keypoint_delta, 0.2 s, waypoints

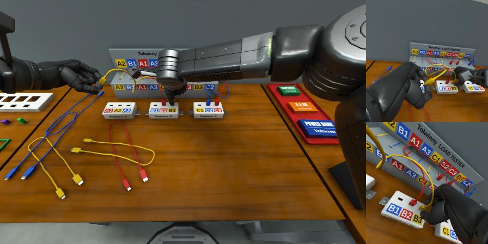R -42 359 422, -3 100 4, 7 -4 100, 11, tips 15 28 124, 15 65 125, 6 44 73, -10 40 66, -22 40 58. L -227 235 331, 69 71 16, 23 0 -97, 0, tips 18 -36 106, 19 -55 107, 7 -45 63, -10 -43 56, -22 -41 51. Base. Head 0 36. Camera 424, 0 76 65, 100 0 0

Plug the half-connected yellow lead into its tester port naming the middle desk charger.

R500473500501499505500500496t500501500i500499500m500500502r500500500l500500500 L526502499499500503498500503t501492496i502510494m500501501r500500500l500500500 B500500500 E499500
